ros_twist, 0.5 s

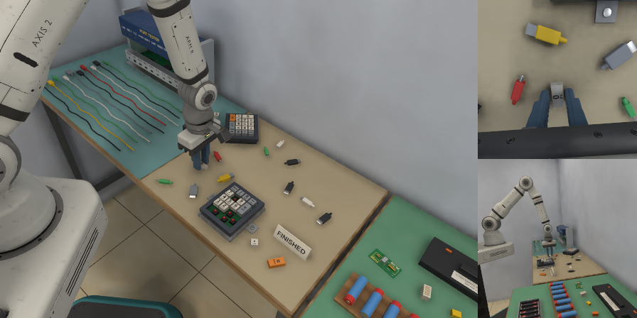R 380 -276 838, 0 0 -100, -84 54 0, 22. Base. Camera -259 -408 1479, 72 3 -69, 9 -100 4

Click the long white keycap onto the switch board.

twist: {linear: {x: -0.003, y: -0.001, z: 0.035}, angular: {x: 0.00, y: 0.00, z: 0.00}}
gripper: {position: 0.012}
cmd_vel: {linear: {x: 0.000, y: 0.000}, angular: {z: 0.000}}
